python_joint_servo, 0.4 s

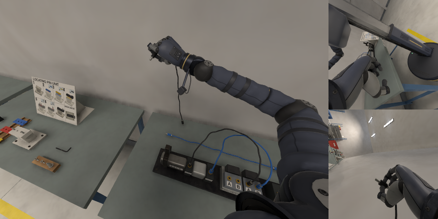R joints 68 55 -61 108 -17 -4 60, 637 -118 555, 89 37 -26, -4 65 76, 3, tips 19 33 106, 18 57 107, 7 45 63, -10 43 56, -22 41 51. L joints -20 110 -54 124 -9 37 -12, 161 322 157, 29 -34 -89, 55 82 -14, 16, tips 17 -25 106, 17 -69 107, 7 -44 74, -10 -40 66, -21 -39 59. Torso joints 882. Base. Camera 128 -22 746, 68 -19 -71, -27 -96 0
right.servo_j([1.191, 0.955, -1.072, 1.894, -0.296, -0.078, 1.039])
right.gripper.move(0.003)
right.move_thumb(0.019, 0.033, 0.106)
right.move_index(0.018, 0.057, 0.107)
right.move_middle(0.007, 0.045, 0.063)
right.move_ring(-0.010, 0.043, 0.056)
right.move_little(-0.022, 0.041, 0.051)
left.servo_j([-0.351, 1.915, -0.943, 2.160, -0.159, 0.640, -0.214])
left.gripper.move(0.016)
left.move_thumb(0.017, -0.025, 0.106)
left.move_index(0.017, -0.069, 0.107)
left.move_middle(0.007, -0.044, 0.074)
left.move_ring(-0.010, -0.040, 0.066)
left.move_little(-0.021, -0.039, 0.059)
torso.move(0.882)
base.move(0.000, 0.000, 0.000)

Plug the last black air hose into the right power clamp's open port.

right.servo_j([1.305, 0.965, -1.082, 1.769, -0.259, 0.308, 1.071])
right.gripper.move(0.000)
right.move_thumb(0.019, 0.049, 0.096)
right.move_index(0.021, 0.044, 0.100)
right.move_ring(-0.010, 0.044, 0.055)
left.gripper.move(0.017)
left.move_thumb(0.017, -0.025, 0.107)
left.move_index(0.017, -0.069, 0.108)
